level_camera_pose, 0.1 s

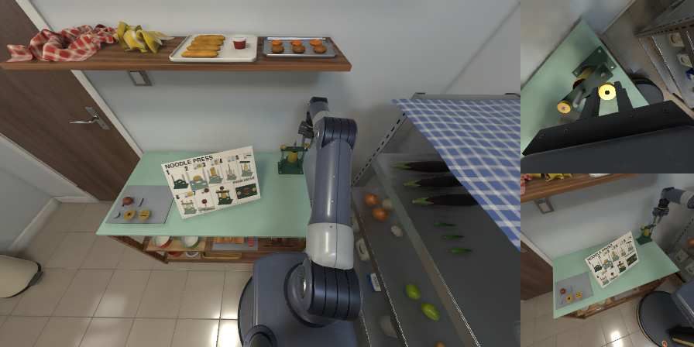R 247 629 691, 0 100 1, 92 1 -40, 29. Base. Head 0 52. Camera 849, 0 79 62, 100 0 0
R562657423500600501592501460029 B500500500 E500500

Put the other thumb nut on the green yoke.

R562657423500600501592501460000
